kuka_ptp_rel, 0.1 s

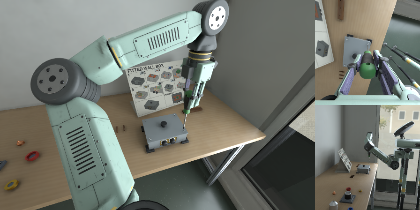R joints -26 122 63 101 52 106 -11, 542 -236 248, 0 0 -100, -97 -22 0, 30. Torso joints 597. Base. Head -16 37. Camera 240 -24 491, 77 -21 -61, -27 -96 0

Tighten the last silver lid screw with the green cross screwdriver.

PTP_REL {A1 0.37, A2 -0.68, A3 -0.38, A4 0.11, A5 0.49, A6 0.54, A7 -0.58}
GRIP(0.0)
